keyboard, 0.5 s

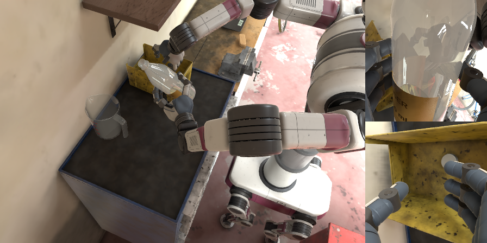R -32 810 842, -29 85 43, 83 45 -34, 42, tips 0 -30 145, 23 29 146, 0 29 147, -23 29 147. L -3 726 642, -30 0 95, 72 -66 23, 67, tips 0 43 145, 23 -41 146, 0 -42 147, -23 -43 147. Camera 957, 4 83 56, 100 -5 0

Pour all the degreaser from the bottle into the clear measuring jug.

R> d56 r72 s25 x1 L> a39 f27 s1 i6 l18 x15
